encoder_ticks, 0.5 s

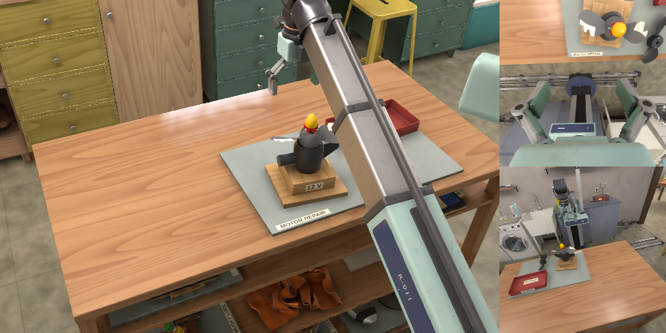R joints 5 115 156 170 0 -115 -5, 760 -57 382, 0 0 -100, 0 -100 0, 96. Torso joints 584. Base. Camera -147 481 1044, 69 -33 -65, -42 -91 1
2100,3360,156,170,2048,737,1996,96,584,0,0,2048

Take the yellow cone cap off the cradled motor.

2099,3361,156,170,2047,736,1996,96,584,0,-88,2047
